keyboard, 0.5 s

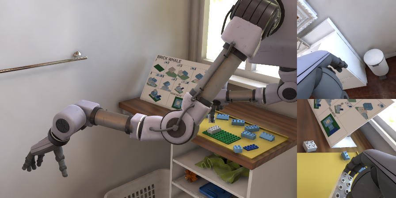R 322 685 1670, 0 100 0, 14 0 99, 58, tips 14 9 125, 24 81 125, 5 81 125, -11 40 61, -27 38 56. L -311 605 1018, 0 100 0, 89 0 -46, 96, tips 15 12 123, 26 -105 124, 5 -106 125, -16 -106 122, -40 -102 103. Base. Camera 758, 0 34 94, 100 -1 0

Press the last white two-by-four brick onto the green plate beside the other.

R> d19 r1 s62 e32 x14 thumb 1 0 -1 ring 0 1 -3 little 0 1 -3
